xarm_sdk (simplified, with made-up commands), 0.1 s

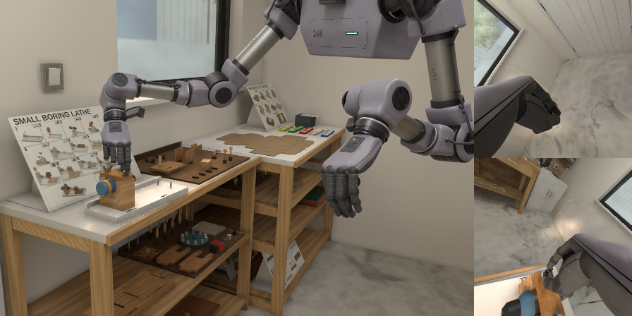R 539 -333 142, -1 2 -100, 24 97 2, 7, tips 15 31 124, 22 62 126, 5 44 74, -11 40 66, -27 38 59. L 346 322 213, -3 16 -99, -100 5 4, 0, tips 15 -41 124, 21 -51 125, 5 -50 125, -11 -51 122, -29 -52 109. Base. Camera 926 833 493, -54 -81 -25, -84 54 4
right.set_servo_cartesian([538.8, -333.2, 141.8, 179.0, -0.6, 166.2])
right.set_gripper_position(59)
right.move_thumb(14.9, 31.2, 124.4)
right.move_index(21.8, 61.9, 125.8)
right.move_middle(5.0, 43.7, 73.8)
right.move_ring(-11.3, 39.8, 66.0)
right.move_little(-27.1, 37.7, 59.3)
left.set_servo_cartesian([345.6, 321.6, 213.0, 177.8, 9.3, -93.5])
left.set_gripper_position(0)
left.move_thumb(14.7, -41.2, 123.7)
left.move_index(20.8, -51.5, 125.4)
left.move_middle(5.0, -49.8, 125.0)
left.move_ring(-11.1, -50.8, 121.8)
left.move_little(-29.1, -52.0, 109.4)
base.move(0.0, 0.0, 0.0)

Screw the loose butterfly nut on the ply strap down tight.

right.set_servo_cartesian([537.1, -334.1, 139.8, 178.5, -0.5, 138.7])
right.set_gripper_position(55)
right.move_thumb(14.5, 32.1, 124.5)
right.move_index(21.6, 61.7, 125.8)
right.move_middle(5.0, 43.7, 74.8)
right.move_ring(-11.4, 39.8, 66.1)
right.move_little(-27.1, 37.7, 59.4)
left.set_servo_cartesian([345.3, 321.7, 212.9, 177.8, 9.3, -93.5])
left.move_thumb(15.2, -44.5, 122.2)
left.move_index(20.8, -48.7, 124.5)
left.move_middle(5.0, -49.0, 124.6)
left.move_ring(-11.4, -50.7, 121.8)
left.move_little(-29.1, -51.9, 109.4)
base.move(0.0, -0.2, 0.0)
